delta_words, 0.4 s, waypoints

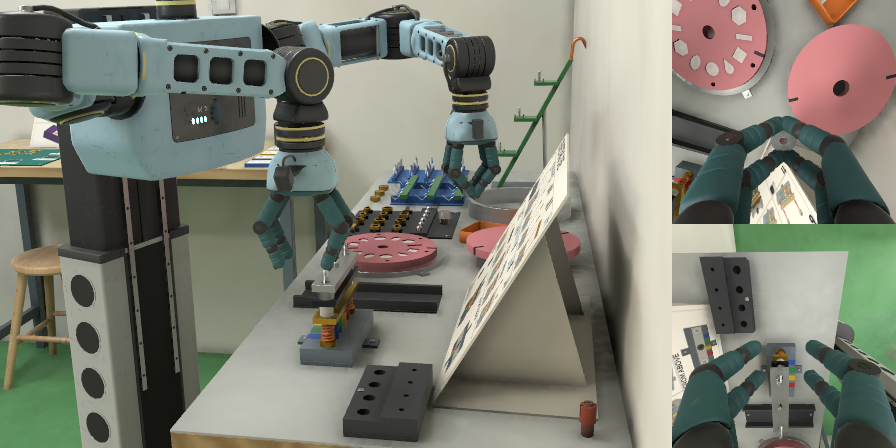R -48 311 1042, 0 100 0, -98 0 22, 45, tips 19 -31 131, 19 30 131, -19 30 131, -19 -30 131. L 219 327 1452, 2 100 0, 99 -2 15, 0, tips 19 3 130, 19 -6 130, -19 -3 129, -19 3 129. Base. Camera 1302, -1 25 97, 100 4 0

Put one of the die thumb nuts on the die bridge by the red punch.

R right 0t500500500i500500500m500500500r500500500 L left 115 up 12 near 118 ccw 14 tipleft 1t499495498i500508496m500506497r500495497 B500500500
